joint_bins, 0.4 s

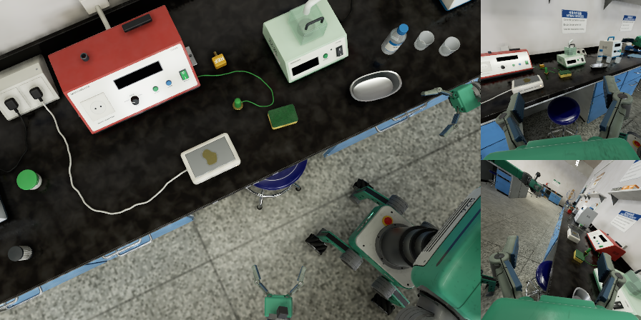R joints 139 97 38 142 -22 -23 88, 345 -221 232, 34 94 -7, 91 -31 29, 116. L joints 96 111 80 127 -8 -33 103, 396 413 230, 65 -76 -7, -74 -65 18, 116. Torso joints 225. Base. Camera 518 421 1389, 14 -13 -98, -74 -67 -1

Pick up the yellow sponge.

128 125 128 129 129 131 128 255 129 128 126 126 130 126 126 255 128 132 146 124
